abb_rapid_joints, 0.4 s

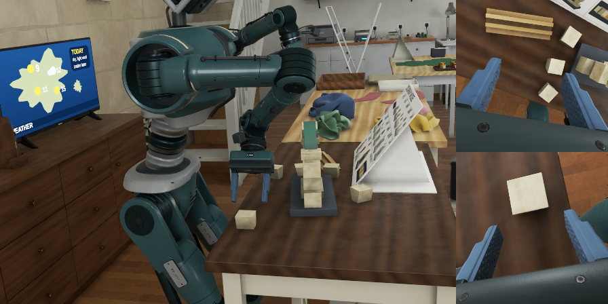R joints 91 0 -126 123 -89 89 32, 217 -124 60, 0 -59 -81, -100 0 0, 69. L joints 90 99 -65 137 101 -93 52, 304 359 289, 26 -4 -96, 21 -97 10, 66. Torso joints 415. Base. Camera 522 -1350 522, -27 93 -26, 96 26 -7
T_ROB_R: MoveAbsJ [91.5,0.2,-126.2,123.3,-89.2,89.2,32.3], vmax, fine, tool0;
T_ROB_R: g_MoveTo 68.6;
T_ROB_L: MoveAbsJ [89.9,99.1,-65.5,136.6,100.5,-93.1,51.6], vmax, fine, tool0;
T_ROB_L: g_MoveTo 66.3;
Set_torso [415.0];
Set_base [0.0,0.0,0.0];

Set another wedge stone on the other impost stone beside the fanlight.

T_ROB_R: MoveAbsJ [91.6,1.0,-126.9,124.2,-89.9,88.8,32.5], vmax, fine, tool0;
T_ROB_L: MoveAbsJ [89.9,99.0,-65.4,136.5,100.6,-93.3,51.8], vmax, fine, tool0;
